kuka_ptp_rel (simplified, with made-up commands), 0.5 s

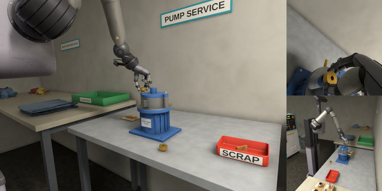R joints 142 -9 15 118 70 26 -38, 489 -79 203, 1 0 -100, 94 -35 1, 22, tips 11 20 104, 20 54 105, 5 56 105, -8 36 46. Torso joints 824. Base. Camera -114 -596 292, 75 64 -15, 64 -76 -5

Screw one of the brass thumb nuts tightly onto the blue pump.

PTP_REL {A1 -13.72, A2 1.80, A3 7.18, A4 -26.64, A5 44.80, A6 39.52, A7 9.12}
GRIP(6.9)
SET_thumb({thumb_x 1.3, thumb_y 0.1, thumb_z 0.0})
